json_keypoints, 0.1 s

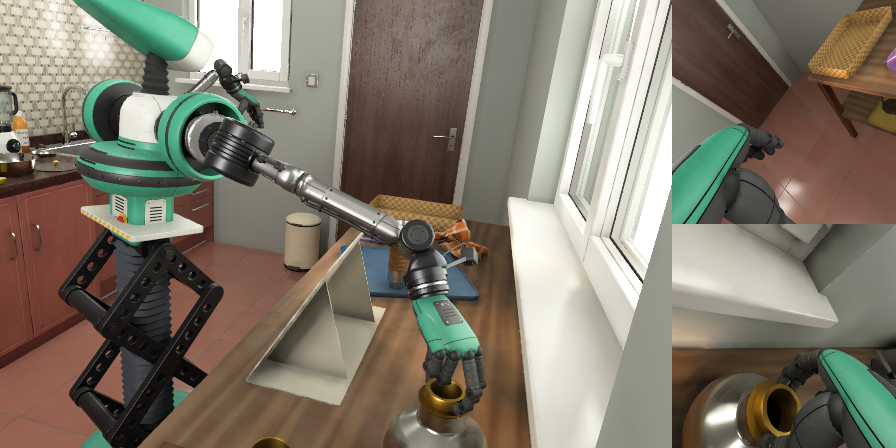R -20 -891 162, -5 1 -100, -31 -95 1, 52, tips 15 13 124, 24 79 125, 6 81 125, -10 43 56, -22 42 51. L 546 295 367, 0 0 -100, -100 0 0, 96, tips 15 12 123, 21 -106 124, 4 -106 125, -13 -107 122, -28 -104 102. Base. Camera -602 -1156 597, 72 62 -30, 67 -74 7
{"right": {"points": [-13.8, -891.7, 282.2, -8.9, -856.8, 161.9, -31.6, -925.3, 162.8], "thumb": [15.0, 13.0, 124.4], "index": [23.6, 79.3, 125.0], "middle": [6.0, 81.1, 125.4], "ring": [-10.4, 43.2, 55.8], "little": [-21.9, 41.5, 51.0]}, "left": {"points": [546.0, 295.2, 487.3, 487.8, 295.0, 367.4, 603.8, 295.2, 367.2], "thumb": [15.0, 12.0, 123.1], "index": [21.1, -105.6, 124.2], "middle": [4.0, -106.2, 125.3], "ring": [-12.6, -106.9, 121.5], "little": [-28.1, -104.4, 102.2]}, "base": [0.0, 0.0, 0.000]}

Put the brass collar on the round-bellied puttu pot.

{"right": {"points": [-13.9, -891.9, 277.9, -11.2, -864.0, 157.7, -29.3, -918.7, 158.4], "thumb": [16.0, 27.6, 122.6], "index": [22.6, 69.9, 123.7], "middle": [6.0, 76.0, 124.8], "ring": [-10.7, 42.7, 56.2], "little": [-21.4, 41.5, 51.1]}, "left": {"points": [546.0, 295.5, 487.3, 487.8, 295.3, 367.4, 603.8, 295.5, 367.1]}, "base": [0.2, 0.0, 0.000]}
